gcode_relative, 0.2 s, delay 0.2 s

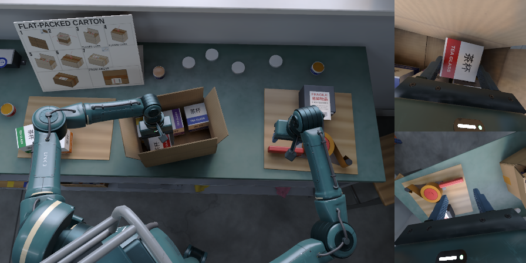R 543 -274 259, 1 1 -100, -24 97 1, 60. L 432 131 84, -30 -18 -94, -54 84 1, 79. Base. Camera 171 -113 1265, 28 11 -95, 35 -94 0

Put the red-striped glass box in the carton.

T2 G91 G1 X0.0 Y0.0 Z0.0 A0.0 B0.0 C0.0 S93.6
